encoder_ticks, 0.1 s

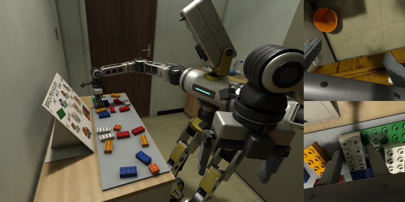R joints 71 84 -77 78 -90 84 7, 379 -567 833, 0 0 -100, -23 -97 0, 43. L joints 130 59 -103 99 -66 108 -90, 400 300 1075, 0 0 -100, -75 66 0, 110. Torso joints 331. Base. Camera 677 380 1331, -55 -71 -43, -81 59 6
2861,3009,1166,2938,1020,3003,2124,43,3524,2717,873,3174,1296,3272,1023,110,331,0,0,2048

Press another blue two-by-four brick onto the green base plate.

2873,3012,1177,2945,1017,3024,2128,45,3524,2717,873,3175,1296,3272,1023,110,331,0,0,2048
